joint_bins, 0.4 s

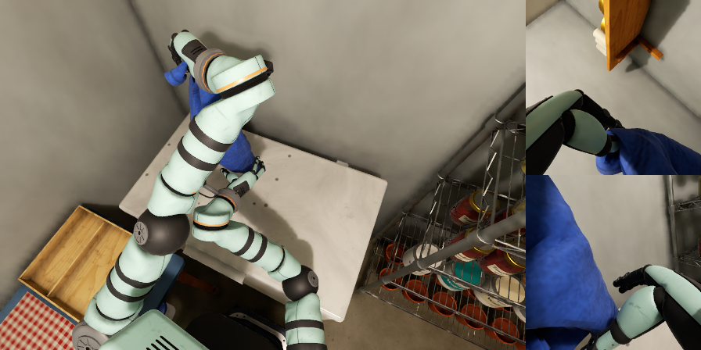R joints 86 -5 -33 91 39 -135 172, 553 141 333, 66 59 -47, 66 -75 0, 81, tips 13 -10 103, 18 89 104, 3 90 105. L joints 141 18 -61 11 52 -134 102, 582 227 622, 21 63 -74, -24 -70 -67, 0, tips 11 -30 105, 18 -41 105, 4 -42 106. Torso joints 198. Base. Camera 262 -120 966, 40 27 -88, 42 -90 -8

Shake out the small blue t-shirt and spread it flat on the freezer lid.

133 129 123 115 124 142 127 255 128 128 128 128 128 128 128 128 128 128 128 128 128 128 128 128 1 128 128 128 128 128 128 128 128 128 128 128 128 128
